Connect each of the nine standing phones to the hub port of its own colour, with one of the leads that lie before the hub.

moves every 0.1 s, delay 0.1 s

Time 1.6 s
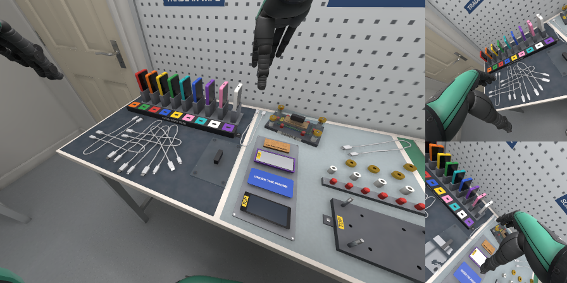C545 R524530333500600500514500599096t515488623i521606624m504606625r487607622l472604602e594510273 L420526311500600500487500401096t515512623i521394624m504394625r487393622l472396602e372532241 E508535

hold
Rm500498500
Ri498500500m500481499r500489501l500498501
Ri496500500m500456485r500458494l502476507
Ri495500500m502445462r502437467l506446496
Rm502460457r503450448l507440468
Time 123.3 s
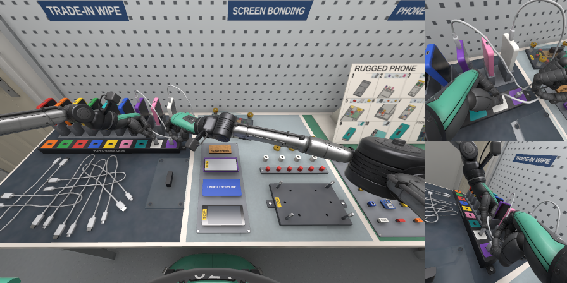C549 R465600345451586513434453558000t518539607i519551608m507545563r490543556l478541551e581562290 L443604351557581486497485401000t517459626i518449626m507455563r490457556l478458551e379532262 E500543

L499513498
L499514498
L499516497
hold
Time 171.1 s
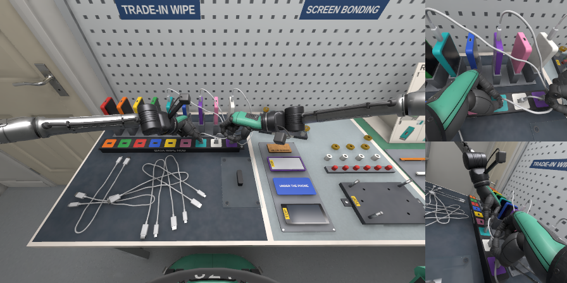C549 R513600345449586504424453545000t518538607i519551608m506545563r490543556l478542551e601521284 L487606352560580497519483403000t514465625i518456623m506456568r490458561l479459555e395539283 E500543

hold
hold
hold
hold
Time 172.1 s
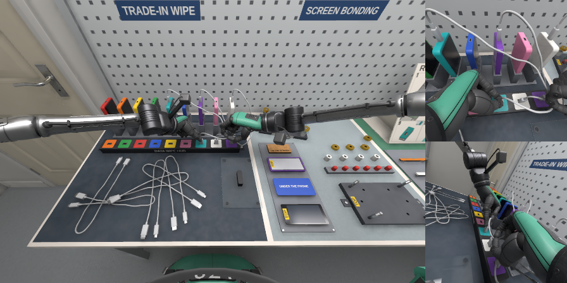C549 R513600345449586504424453545000t518538607i519551608m506545563r490542556l478542551e601521284 L487606352559581497519482404000t515464625i518455623m506456568r490458561l479459555e395538283 E500543

R505488497t499489501i498515500m500500508e509498492 L500500500i499496501m500501504l500500502
R509481495m500500505r500500502l500500504e513493488 L495497500t501500499i498487502m500500506r499500502l500500503
R509474492t500494500i499506500m500499503r500500502e515489483 L489492500t501495499i499492502m500500505r500500502
R502469488500504498500m500500502r500500502l500500502e517486479 L481486498t500501499i498487500r500500502
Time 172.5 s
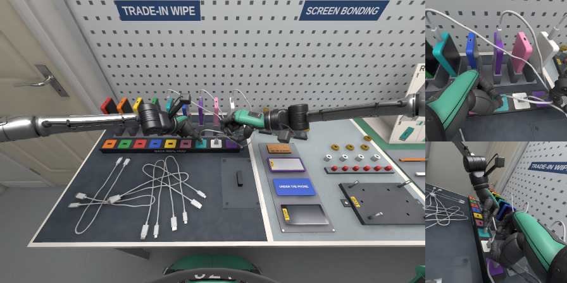C549 R515596344449586504424453545010t517530607i518565607m506544572r490541562l479539558e604520281 L486606351559581496519482404000t515464625i517451625m506457572r490459562l478460556e395538282 E500543

R491466485501509495500r500500502e513481480 L478480495t500501500i499495500r500500502l500500501
R479467484502514493500r500500502 L477470492t500507500i499492500r500500502
R471471484502516492500t500502500i500498500 L478460490t500504500i500498500
R467475484501517492500t500503499i500498499m500500499l501500499 L478455488t500508500i499493500r500501501l501501501
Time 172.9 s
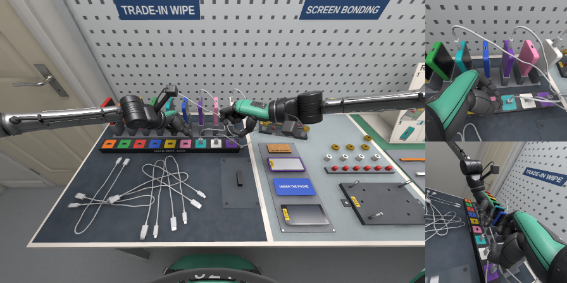C549 R513583339455588511428456553012t517528607i517566608m507543574r490541565l478539560e609513273 L478598350558581497520482404001t515465624i516441625m506457574r490459564l478460558e388534276 E500543

R465477484501517491500t500501500i500498500m499500500l501500500 L477454487500499501500t500503500i500498500r500501501
R460480484501515490500t500501499l500500499 L468461486500497503500t500507500i499493500e482487470
R454485483501511489500t500503499i500497499m500500497r500500497l500500497 L458470486500496504500t500510500i500489500e481491464
R449496484500504488500t500500501i500500501m500500501r500500501l500499500 L450480486500495505500t500511500i500489500
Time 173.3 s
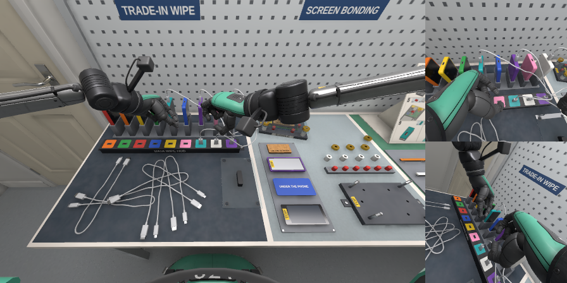C549 R499573333469593521437464568009t517530606i518564608m506543574r490541565l479539560e600502277 L467580345557582499522483404010t515471624i515436625m506457574r490460566l479461559e380528265 E500543

R447506486498497488500t500499501i500501501m500500501l500500501e434471520 L447484486500495506500t500507500i500493500
R451519488496490490500r500500502e436482516 L446489486500494506500
R455523491495486492500e441490512 L447488488500494506500
R459525493494484492500e449502513 L448488487500494506500
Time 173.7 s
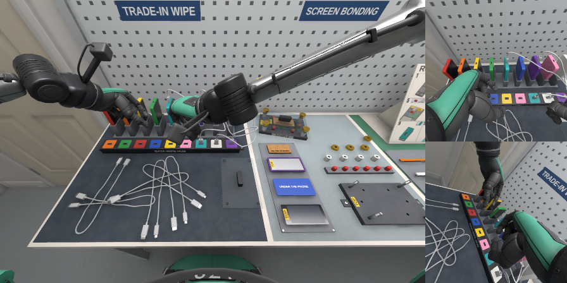C549 R479575327484597518431476568009t517530607i518564608m506543574r490541566l478539560e575491285 L446573340551586503531486406026t515481624i515425625m506457574r490460566l479461559e374529249 E500543

R460526494494483492500e453510513 L447488487501494507500
R460526494494483493500e456517513 L447488487501494507500
R460526494495484494500e466530517 L447488487500494506500
R463526495496485495500e479547523 L447488487500494506500
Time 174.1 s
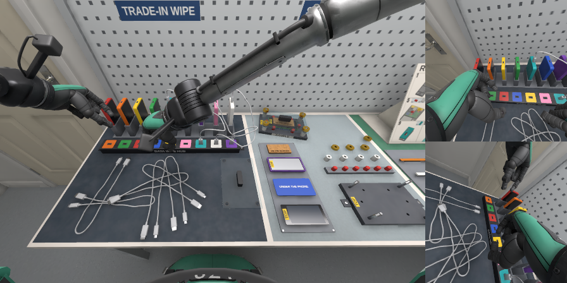C549 R463586324493600507415491551009t517530607i518565608m506543574r490541566l478539560e554493290 L424569334542590508540490409026t515482624i515425625m506457574r490460566l479461559e371533233 E500543

R470529496496487495500e488556523 L447488488500494506500
R482530498497492497500e493549517 L447488488500494506500
R493529499e496536510 L448488487500494506500
R499522500e501522505 L450487487501494506500
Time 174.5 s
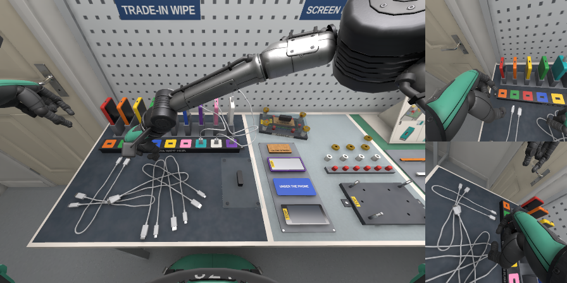C549 R450598322500600499407501536009t517530607i518565608m506543574r490541566l478539560e547513298 L402564329534593512548493413026t515482624i515425625m506457574r490460566l479461559e371536222 E500543

R500516500e502516503 L454489488501495506500
R500507501e501510502 L461490491500496505500
Re502505501 L468494493500496504500
R501501500 L477495495500497503500
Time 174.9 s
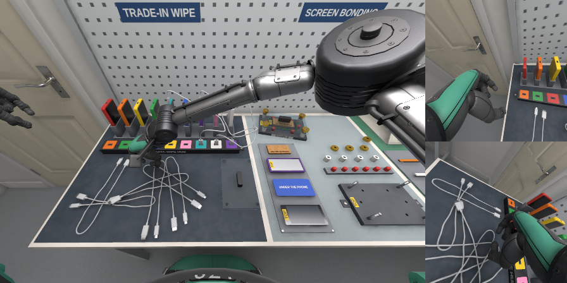C549 R450606322500600500406500535009t517530607i518565608m506543574r490541566l478539560e547521300 L382560325526595515554498416026t515482624i515425625m506457574r490460566l479461559e372539216 E500543

L485496496500498502500
L492499497
L497499499500500501500
hold
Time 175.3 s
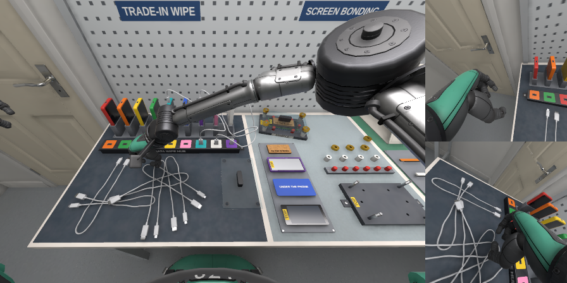C549 R450606322500600500407500536009t517530607i518565608m506543574r490541566l478539560e548521300 L375558323523596515557500418026t515482624i515425625m506457574r490460566l479461559e373539214 E500543

hold
hold
hold
R500507501e501508501
R500514502e502520503
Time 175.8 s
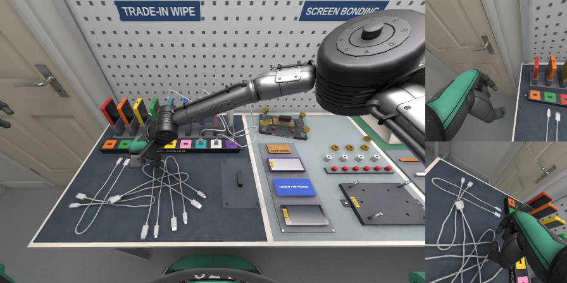C549 R450606322500600500407500536009t517530607i518565608m506543574r490541566l478539560e548521300 L375558323523596515557500418026t515482624i515425625m506457574r490460566l479461559e373539214 E500543

R500522503e503528503
R500525503e502530502
R500524502e499525501
R500523500e497519500
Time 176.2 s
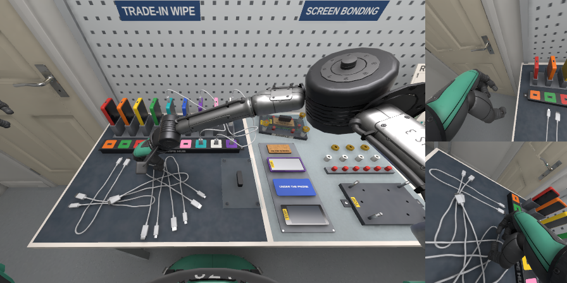C549 R450615323500600500407500535009t517530607i518565608m506543574r490541566l478539560e548531301 L375558323523596515557500418026t515482624i515425625m506457574r490460566l479461559e373539214 E500543

R500519500e498515499
R499514500e500514499
R500511501e501514499
R500508500e502512499
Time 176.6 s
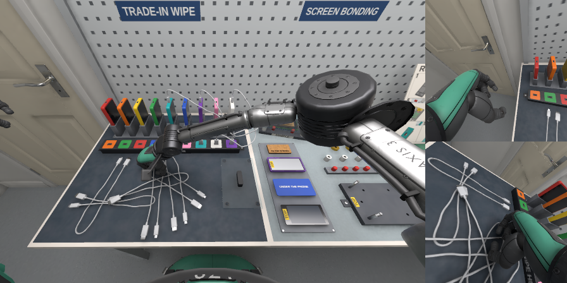C549 R450622323500600500406500535009t517530607i518565608m506543574r490541566l478539560e548538301 L375558323523596515557500418026t515482624i515425625m506457574r490460566l479461559e373539214 E500543

R500503501
hold
hold
hold
R501504500
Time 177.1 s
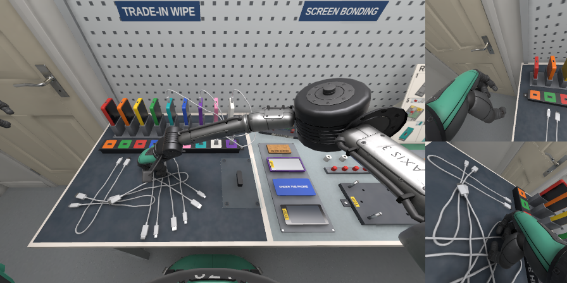C549 R450624323500600500406500535009t518530607i518564608m506543574r490541566l478539560e548541301 L375558323523596516557500418026t515482624i515425625m506457574r490460566l479461559e373539214 E500543

R501505500i499500500
hold
R501505500500500500500
hold
hold
R501504500
R501503500t500499501
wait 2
Rt500505501i501496501
Rt500505500
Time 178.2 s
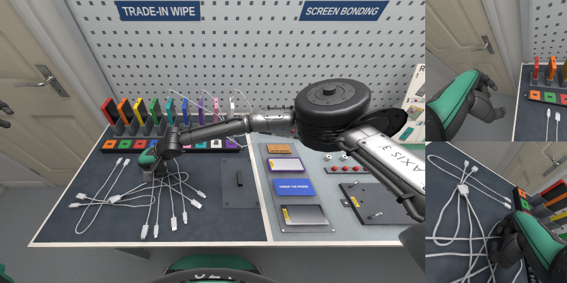C549 R450624323500600500406500535009t518530606i518564607m506543574r490541566l478539560e548541301 L375558323523596516557500418026t515482624i515425625m506457574r490460566l479461559e373539214 E500543

Ri501495500
Ri500495500
Ri500495500
Rt500502500i500496500
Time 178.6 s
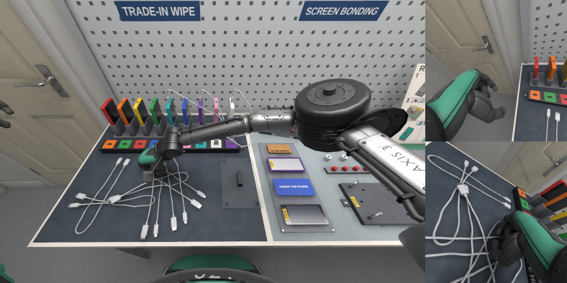C549 R450624323500600500406500535002t518534606i519559607m506543574r490541566l478539560e548541301 L375558323523596516557500418026t515482624i515425625m506457574r490460566l479461559e372539214 E500543

Rt500503500i500496500
Ri500496500
Rt500503501i500496501
Rt500503500i500496500
